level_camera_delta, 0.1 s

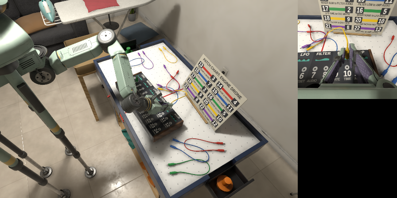R 103 790 590, 72 58 39, 48 0 -88, 11. Base. Camera 1660, 0 78 63, 100 0 0

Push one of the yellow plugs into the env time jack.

R501510501500500500496 B500500500
